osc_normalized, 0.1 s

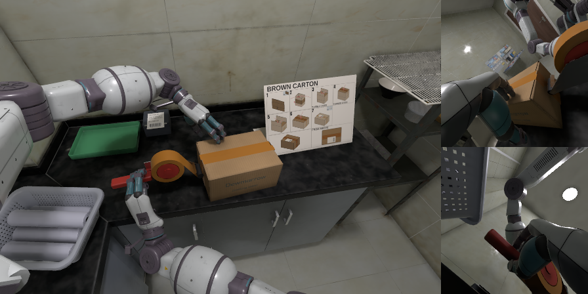R 467 433 104, 86 51 1, -8 12 99, 16, tips 22 40 153, 31 77 154, 6 75 153. L 714 285 133, 7 -40 -91, 36 86 -36, 90, tips 21 -2 153, 30 -113 154, 5 -113 154. Base. Head 20 46. Camera 156 28 701, 65 24 -72, 35 -94 0

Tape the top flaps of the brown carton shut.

[0.002, -0.004, -0.015, 0.000, 0.000, 0.000, 0.99, 0.000, 0.000, 0.000, 0.000, 0.000, 0.000, 0.000, 0.000, 0.000, 0.000, 0.000, 0.000, 0.000, 0.000, 0.000, -0.27, 0.000, 0.000, 0.000, 0.000, 0.000, 0.000, 0.000, 0.000, 0.000, 0.000, 0.000, 0.000, 0.000, 0.000]
